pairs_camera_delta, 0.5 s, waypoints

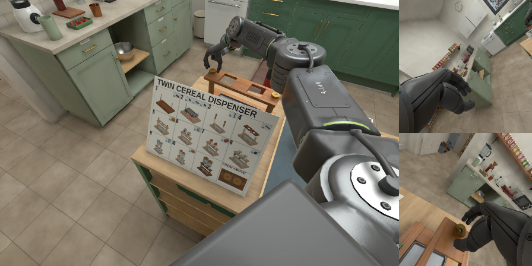R 57 -276 774, 0 61 79, -76 -51 40, 40, tips 13 13 104, 19 65 105, 5 66 105, -8 33 56, -18 32 50. L -556 -35 255, -10 28 95, 1 96 -29, 16, tips 13 -25 105, 20 -53 105, 5 -54 106, -8 -34 55, -18 -33 50. Base. Head -33 52. Camera 636, 0 -61 -79

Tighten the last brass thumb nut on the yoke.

R: position x=+0 y=+7 z=+10 grip=-1 thumb thumb_x=+0 thumb_y=+0 thumb_z=+0 index index_x=+0 index_y=+0 index_z=+0 middle middle_x=+0 middle_y=+0 middle_z=+0 ring ring_x=+0 ring_y=+0 ring_z=+0 little little_x=+0 little_y=+0 little_z=+0 | L: grip=+1 thumb thumb_x=+0 thumb_y=+0 thumb_z=+0 index index_x=+0 index_y=+0 index_z=+0 middle middle_x=+0 middle_y=+0 middle_z=+0 ring ring_x=+0 ring_y=+0 ring_z=+0 little little_x=+0 little_y=+0 little_z=+0 | base forward=+0 left=+0 turn_left=+0.0
